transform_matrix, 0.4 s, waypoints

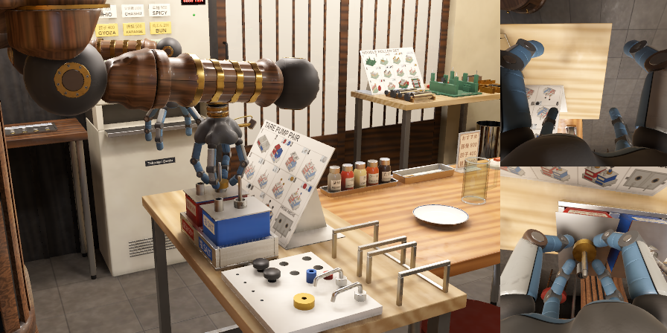R 521 234 147, 0 0 -100, -63 -78 0, 54, tips 0 -37 178, 37 0 179, 0 37 179, -36 -1 179. L 498 570 194, 1 -1 -100, -70 71 -1, 176, tips 0 98 179, 97 0 179, 0 -98 179, -98 0 179. Base. Camera -26 -1191 639, 39 87 -29, 91 -42 -2
right matrix: 0.778 -0.629 -0.004 0.521 -0.629 -0.778 -0.001 0.234 -0.002 0.003 -1.000 0.147; gripper: 0.054; thumb: 0.000 -0.037 0.178; index: 0.037 0.000 0.179; middle: 0.000 0.037 0.179; ring: -0.036 -0.001 0.179
left matrix: -0.715 -0.700 0.006 0.498 -0.700 0.714 -0.014 0.570 0.006 -0.014 -1.000 0.194; gripper: 0.176; thumb: 0.000 0.098 0.179; index: 0.097 0.000 0.179; middle: 0.000 -0.098 0.179; ring: -0.098 0.000 0.179
base: 0.000 0.000 0.000

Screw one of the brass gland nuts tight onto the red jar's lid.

right matrix: 0.993 -0.115 0.000 0.521 -0.115 -0.993 -0.001 0.233 0.000 0.001 -1.000 0.143; gripper: 0.047; thumb: 0.000 -0.035 0.178; index: 0.034 0.000 0.178; middle: 0.000 0.034 0.178; ring: -0.032 0.000 0.178
left matrix: -0.715 -0.700 0.006 0.498 -0.700 0.714 -0.015 0.570 0.006 -0.015 -1.000 0.194; index: 0.098 0.000 0.179; middle: 0.001 -0.098 0.179; ring: -0.098 0.001 0.179
